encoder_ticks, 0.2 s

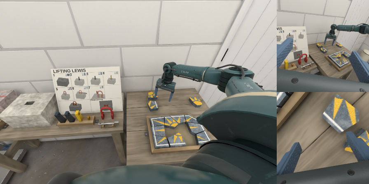R joints 61 63 -77 69 -90 77 -118, 464 -463 851, -7 13 -99, 86 51 1, 87. L joints 11 38 38 125 -60 87 -26, 344 265 1223, 37 -93 -9, -93 -37 4, 110. Torso joints 440. Base. Head -32 42. Camera 101 -44 1375, 63 -39 -67, -53 -85 0
2744,2766,1177,2832,1029,2928,709,87,2177,2481,2479,3472,1368,3032,1755,110,440,0,0,2048,1685,2526

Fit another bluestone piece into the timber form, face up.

2779,2654,1164,2706,957,2922,539,87,2177,2480,2479,3471,1368,3032,1755,110,440,0,0,2048,1687,2526
